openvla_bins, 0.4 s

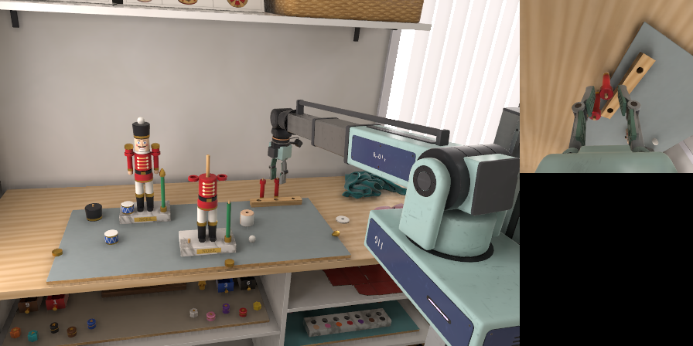R 67 17 1552, -6 92 39, 67 32 -67, 39. Base. Camera 705, 6 -92 -38

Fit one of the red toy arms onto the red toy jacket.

128 128 128 128 128 128 1 128 128 128
